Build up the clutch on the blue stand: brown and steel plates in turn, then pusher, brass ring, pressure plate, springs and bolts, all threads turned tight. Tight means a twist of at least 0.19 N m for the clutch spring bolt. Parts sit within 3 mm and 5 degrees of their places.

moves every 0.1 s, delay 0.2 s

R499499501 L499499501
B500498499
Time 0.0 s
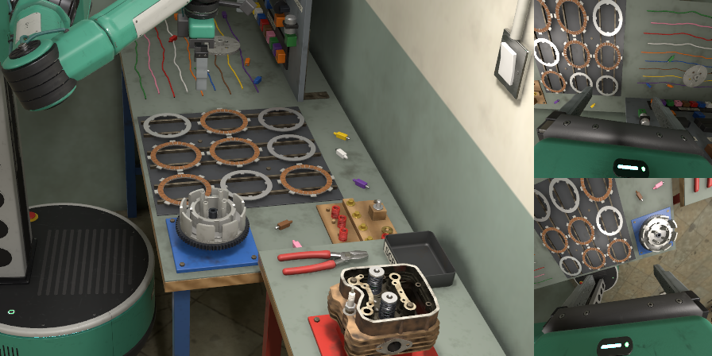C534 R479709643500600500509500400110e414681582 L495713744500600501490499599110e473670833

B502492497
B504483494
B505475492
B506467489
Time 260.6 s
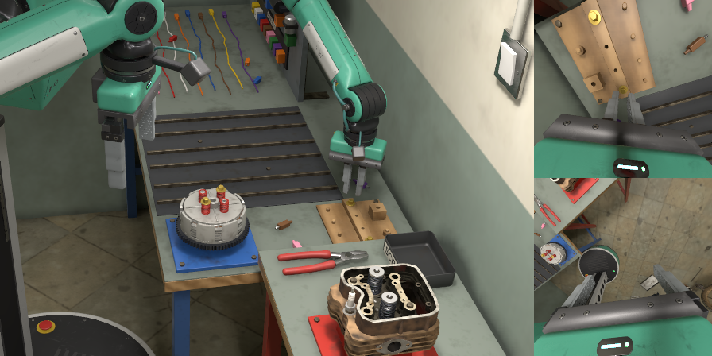C534 R466663493500600500480500402110e385635454 L561775642500600500405500530016e513670704

L499514501
L499509501
L500504501
hold
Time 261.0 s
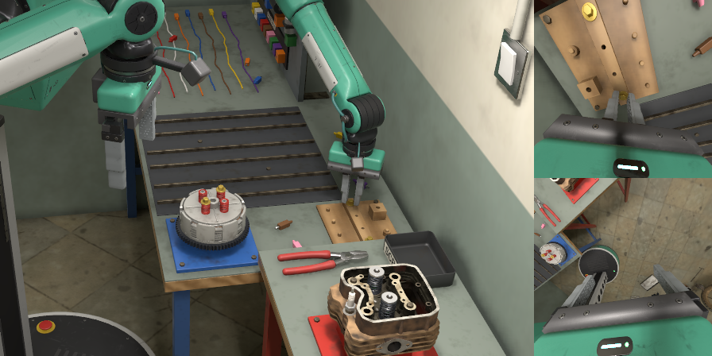C534 R466663493500600500480500402110e385635454 L561782641500600500404500529016e512674702

hold
hold
L499501501500500500484
hold
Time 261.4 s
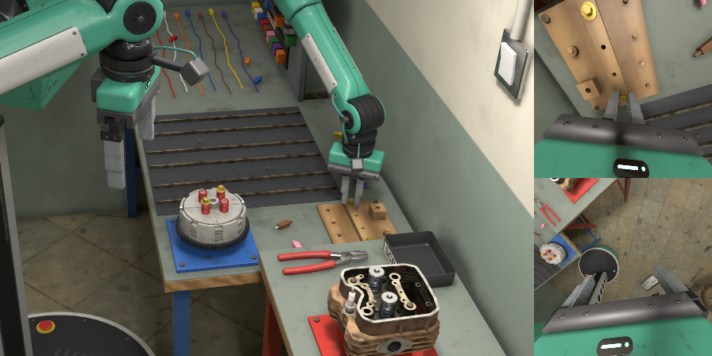C534 R465663493500600500480500402110e385634454 L561782641500600500404500529016e512675701

hold
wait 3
L499493501
L498484501500499500500
L494479499500494500500
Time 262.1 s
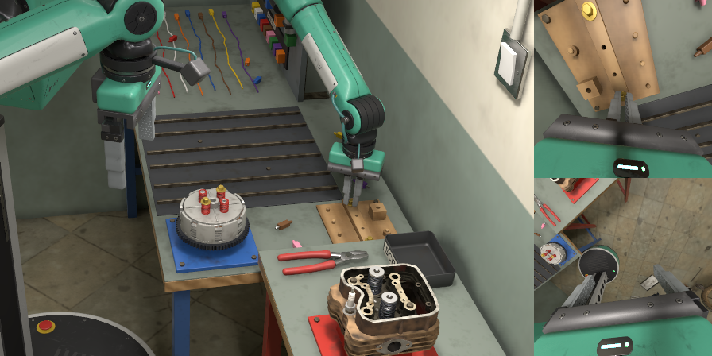C534 R466663493500600500480500402110e385635454 L561782641500600500404500529009e512675701

L488481496500489500500
L484485494500485500500e502489502
L482489493500482500500
L481491493499481500500
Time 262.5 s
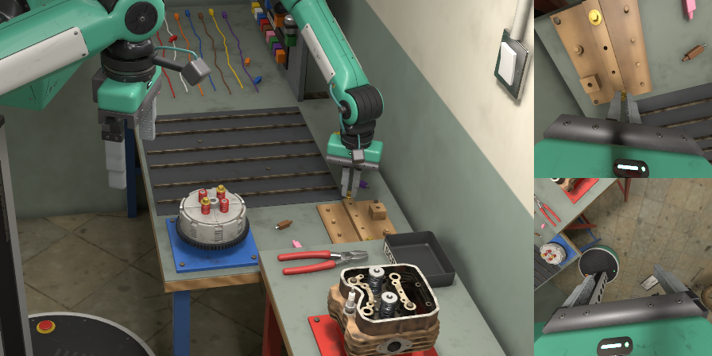C534 R466663493500600500480500402110e385635454 L559775640500600500402500521009e513670704

L481492493500481501500
L481492493500481501500
L482491492500482500500
L482491493500482500500
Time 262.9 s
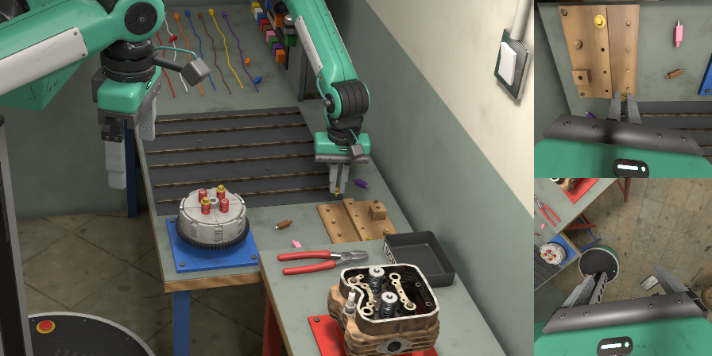C534 R466663493500600500480500402110e385635454 L551771637500600500400500494009e513667706

L481491493500481500500
L481492493500481500500
L482492493499482501500
L482492492499482501500
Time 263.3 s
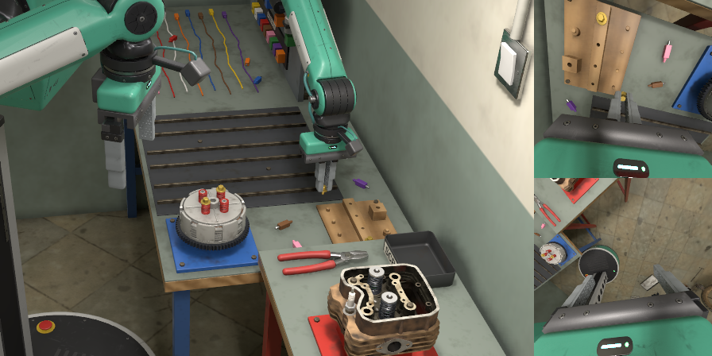C534 R466663493500600500480500402110e385635454 L543768633500600500406500467009e513665707

L482491492500481500500e502496496
L481491493500481500500
L481491493500481501500
L482491492500481501500
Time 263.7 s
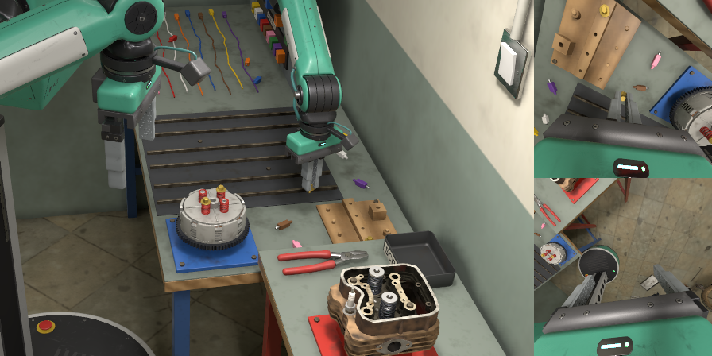C534 R466663493500600500480500402110e385635454 L536764629500600500419500442009e513664707

L482491492500482500500
L482492493500482500500
L481491492500481500500
L482491492500481500500
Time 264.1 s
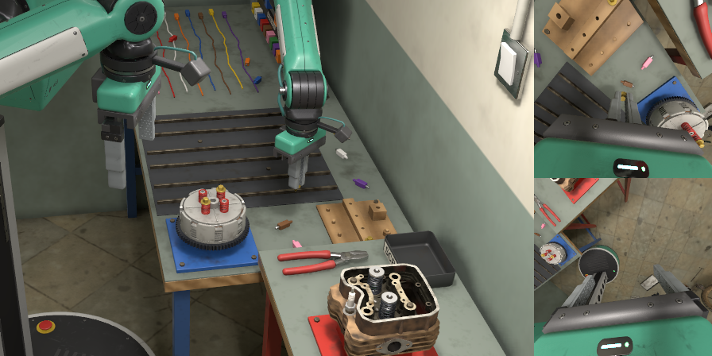C534 R466663493500600500480500402110e385635454 L529761625500600500438500422009e513664707

L482491492500481500500
L482491492500482501500
L481491492500482501500e502499493
L482491492500481500500
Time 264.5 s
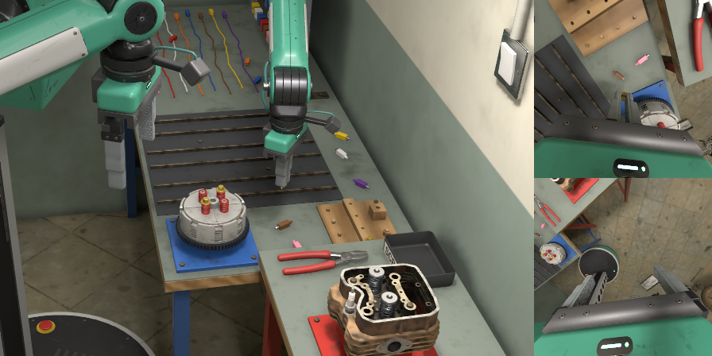C534 R466663493500600500480500402110e385635454 L521757621500600500462500407009e513664706

L482491492500481500500
L482491493500481500500
L482491492500482500500
L482491492500482500500
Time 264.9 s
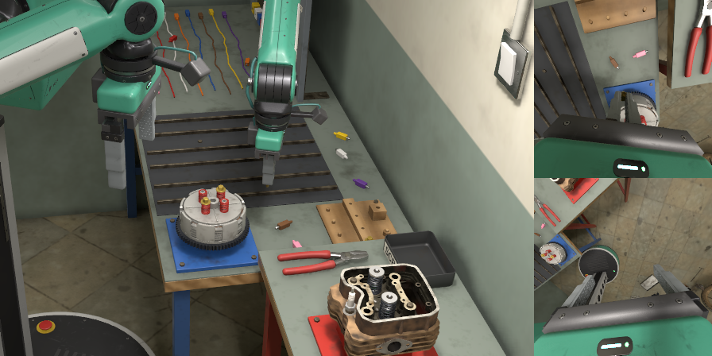C534 R466663493500600500480500402110e385634454 L514754617500600500489500401009e514664703

L483491492500481501500
L483493491500481501500
L482495491500482500500e502504488
L482497490500481500500e502505487
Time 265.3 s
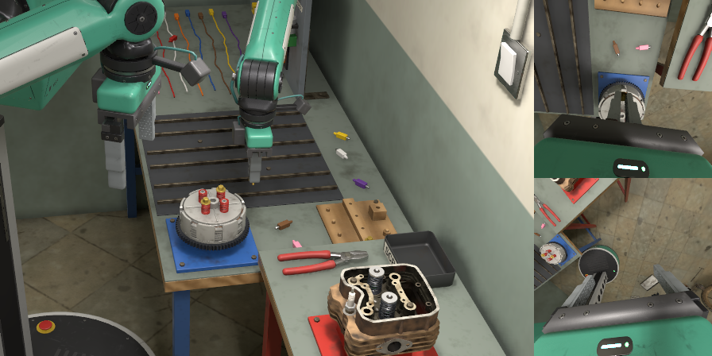C534 R466663493500600500480500402110e385634454 L507750613500600500517500401009e515666701

L482499490500481500500e502506488
L481501490500481500500
L482501490500482500500
L486503493500486500500
